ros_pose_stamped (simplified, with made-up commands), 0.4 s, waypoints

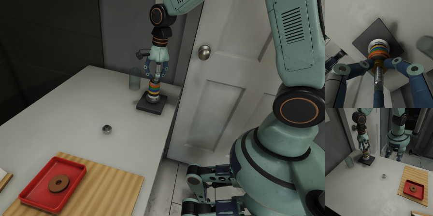R 425 -177 147, 1 0 -100, 34 -94 0, 21, tips 0 -18 147, 16 9 146, -16 9 146. Base. Camera 283 487 521, 11 -78 -62, -96 -23 13
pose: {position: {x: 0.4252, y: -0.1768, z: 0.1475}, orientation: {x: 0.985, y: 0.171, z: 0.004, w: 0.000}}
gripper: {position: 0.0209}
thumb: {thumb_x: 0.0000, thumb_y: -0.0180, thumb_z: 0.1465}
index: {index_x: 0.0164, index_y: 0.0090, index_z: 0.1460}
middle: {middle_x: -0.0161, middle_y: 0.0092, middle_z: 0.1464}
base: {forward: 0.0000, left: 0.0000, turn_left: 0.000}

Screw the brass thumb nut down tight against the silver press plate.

pose: {position: {x: 0.4255, y: -0.1766, z: 0.1482}, orientation: {x: 0.961, y: -0.275, z: 0.002, w: -0.002}}
gripper: {position: 0.0063}
thumb: {thumb_x: 0.0000, thumb_y: -0.0044, thumb_z: 0.1401}
index: {index_x: -0.0001, index_y: 0.0025, index_z: 0.1372}
middle: {middle_x: 0.0006, middle_y: -0.0012, middle_z: 0.1371}
base: {forward: -0.0002, left: 0.0000, turn_left: 0.000}
